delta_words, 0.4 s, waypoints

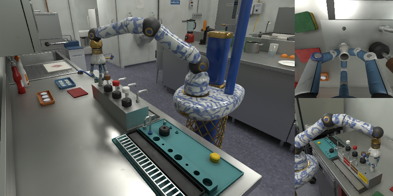R -293 377 1082, 0 100 -1, 8 -1 -100, 25, tips 0 -19 146, 19 10 146, -18 10 147. Base. Camera 1429, 0 43 90, 100 1 0

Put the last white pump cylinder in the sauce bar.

R left 1 down 24 tipaway 0 close 15t500511495i482492491m518493491
